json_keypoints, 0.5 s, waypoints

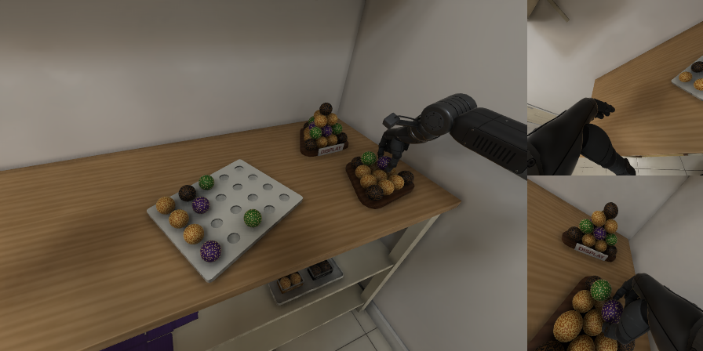R 571 -521 73, 0 0 -100, 97 -26 0, 27, tips 15 16 125, 15 72 126, 7 44 63, -10 43 56, -22 42 51. L 317 281 243, 0 0 -100, -88 -48 0, 96, tips 15 12 123, 21 -106 124, 4 -106 125, -13 -107 122, -28 -104 102. Base. Head -15 33. Camera 138 -24 452, 74 -21 -63, -25 -97 3
{"right": {"points": [570.7, -521.6, 192.9, 548.0, -515.4, 72.9, 593.5, -527.5, 72.9], "thumb": [14.9, 16.4, 124.6], "index": [14.9, 72.4, 125.8], "middle": [6.7, 44.4, 62.8], "ring": [-10.4, 43.3, 55.7], "little": [-21.9, 41.8, 51.2]}, "left": {"points": [317.3, 281.1, 362.6, 266.4, 253.2, 242.6, 368.2, 308.8, 242.6], "thumb": [15.1, 12.0, 123.1], "index": [21.1, -105.7, 124.2], "middle": [4.0, -106.2, 125.3], "ring": [-12.5, -106.9, 121.5], "little": [-28.1, -104.4, 102.2]}, "base": [0.0, 0.0, 0.000], "head": [-0.255, 0.570]}

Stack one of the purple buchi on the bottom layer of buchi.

{"right": {"points": [571.0, -519.4, 210.9, 541.6, -511.6, 90.9, 600.3, -526.6, 90.8], "thumb": [14.8, 7.1, 124.5], "index": [14.8, 84.4, 125.8], "middle": [6.7, 43.4, 68.8], "ring": [-10.4, 42.3, 57.7], "little": [-21.9, 41.8, 54.2]}, "left": {"points": [317.3, 281.1, 362.7, 266.4, 253.0, 242.7, 368.3, 308.6, 242.6]}, "base": [0.0, -0.1, 0.000], "head": [-0.257, 0.570]}
